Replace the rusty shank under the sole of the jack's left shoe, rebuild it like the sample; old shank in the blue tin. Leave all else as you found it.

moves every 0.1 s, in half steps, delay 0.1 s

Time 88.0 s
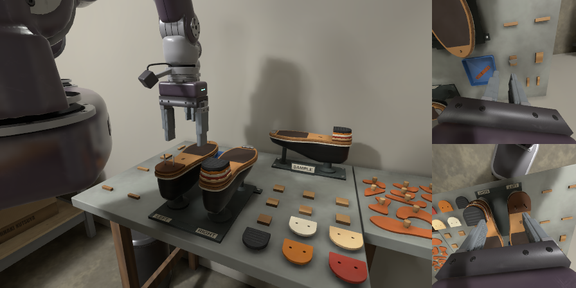C518 R482541375500600500411500545076e466425341 L474547452500600500429500570023e444434423

R607502467
R609504467
R610506465
R608514465
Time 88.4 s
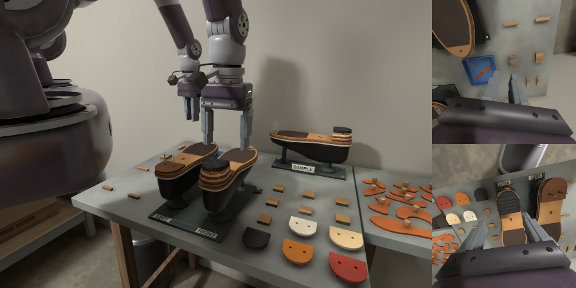C518 R505542368499600500411499545076e478427338 L474547452500600500429500570023e444434423

R607522467501500498497
R606532469501498498497
R603540467
R598548468
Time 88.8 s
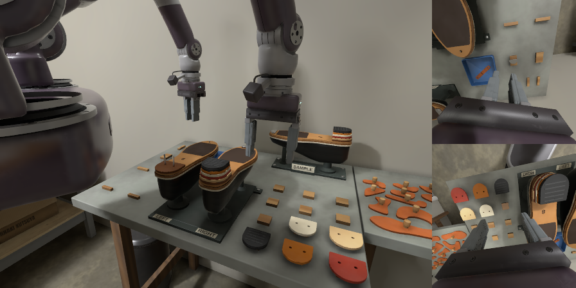C518 R530549360499600500410499544073e496436335 L474547452500600500429500570023e444434423

R593556471
R591560472
R591564472
R589568471
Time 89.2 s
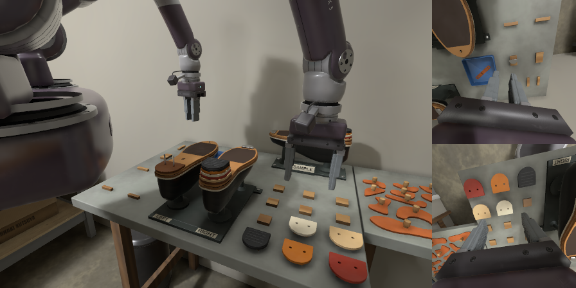C518 R549561354499600500410499544073e510451333 L474547452500600500429500570023e444434423

R582572473
R568580477
R547582483
R526568489
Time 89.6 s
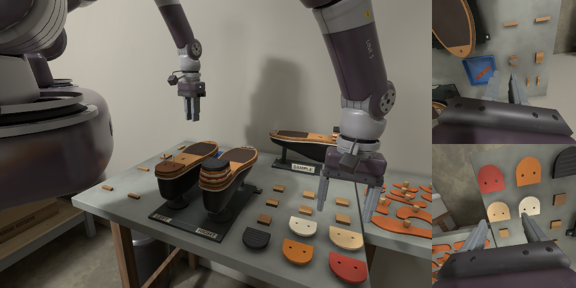C518 R564577349499600500410499544073e520470331 L474547452500600500429500570023e444434423

R510546495501502498500
R501522498
hold
hold
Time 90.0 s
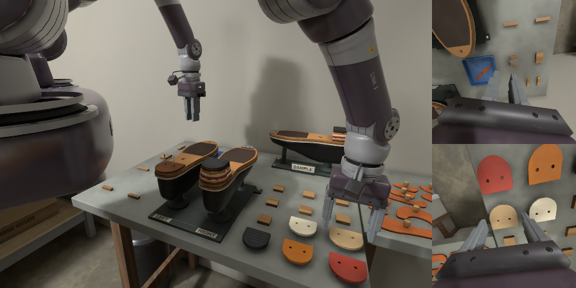C518 R565584349499600500411499545073e521476331 L474547452500600500429500570023e444434423

R501498498501500498500
hold
hold
R498512499500498500500
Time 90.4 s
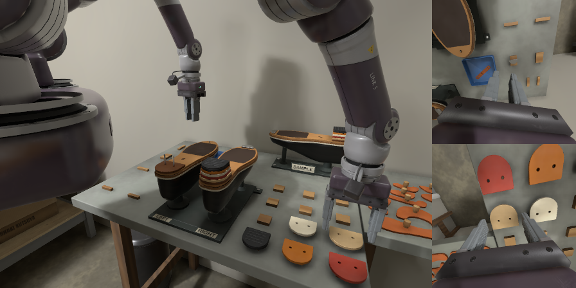C518 R565584349500600500411500545073e521476331 L474547452500600500429500570023e444434423

R500524500
R500520500
hold
hold
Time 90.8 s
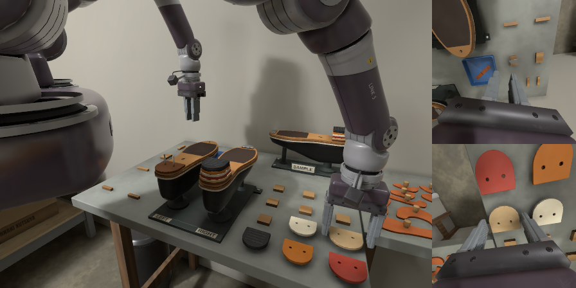C518 R566588349500600500410500544073e521480331 L474547452500600500429500570023e444434423

R496498499500500500460
R496500499500500500460
R498500499500500500490
R499500497500500500490
R499498497500500500490
R499486497
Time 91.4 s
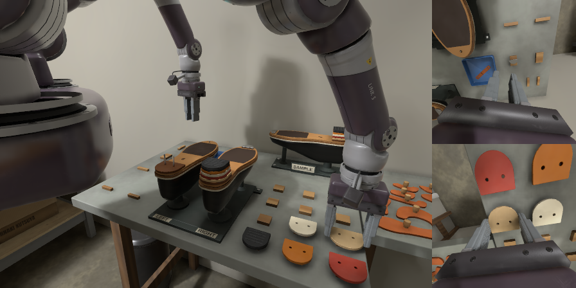C518 R565588349500600500410500544061e521480331 L474547452500600500429500570023e444434423

R498466499
R489438503
R477416505
R457410511
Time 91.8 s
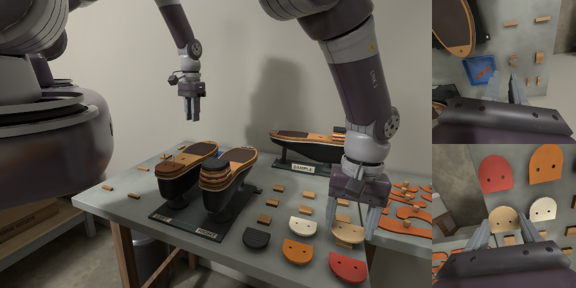C518 R565581349500600500410500544061e520473331 L474547452500600500429500570023e444434423

R438416516
R424424520
R417432522
R413434523
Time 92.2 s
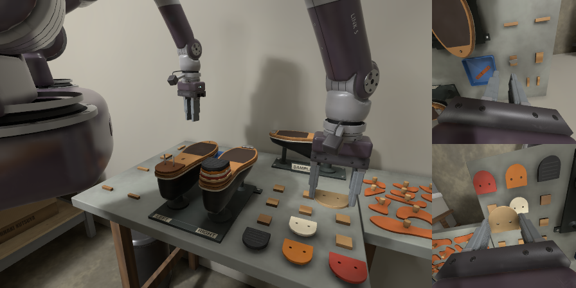C518 R553564353501600500410501544061e512454332 L474547452500600500429500570023e444434423

R411436524499500502500
R408440525
R406446525
R404454524
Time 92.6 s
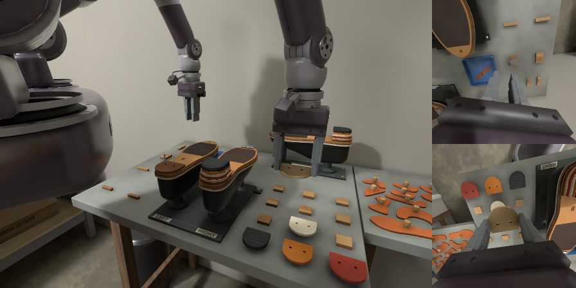C518 R535551358501600500410501544061e499439334 L474547452500600500429500570023e444434423

R401462527
R399470529
R395478528
R393486527
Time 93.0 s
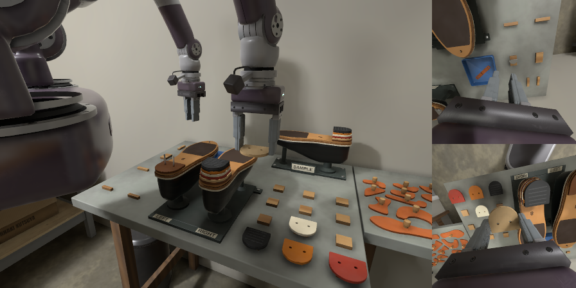C518 R515543365501600500410501544061e485429336 L474547452500600500429500570023e444434423

R394492530
R394496530499500502500
R393496527
R395498528
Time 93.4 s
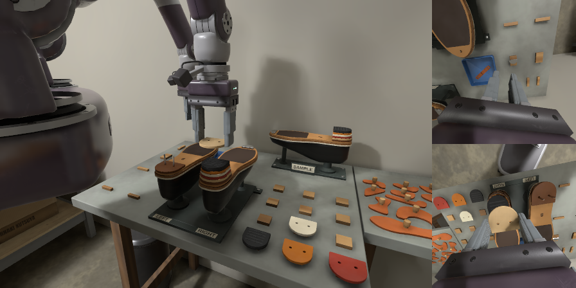C518 R493541372501600500410501544061e472426339 L474547452500600500429500570023e444434423

R397504528
R413524523
R434542515
R464542508501502503500
